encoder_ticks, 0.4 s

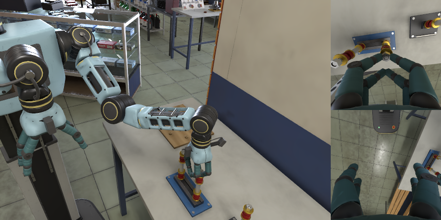R joints 100 19 -83 99 101 -99 -9, 412 -9 392, 0 0 -100, 0 100 0, 112, tips 19 -66 131, 19 66 131, -19 66 131, -19 -66 131. L joints 46 0 25 65 -19 -106 135, 567 358 183, 0 0 -100, 93 -37 0, 11, tips 18 14 130, 19 -13 130, -19 -5 127, -19 5 127. Torso joints 887. Base. Camera 883 -94 802, -60 57 -57, 67 74 3
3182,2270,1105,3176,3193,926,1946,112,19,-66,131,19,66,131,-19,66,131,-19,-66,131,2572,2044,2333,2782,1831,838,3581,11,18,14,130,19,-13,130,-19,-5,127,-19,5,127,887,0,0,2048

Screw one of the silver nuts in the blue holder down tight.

3182,2270,1105,3177,3193,926,1947,112,19,-66,131,19,66,131,-19,66,131,-19,-66,131,2537,2087,2277,2817,1912,812,3261,0,18,-3,123,19,12,117,-19,12,118,-19,-12,117,887,0,0,2048
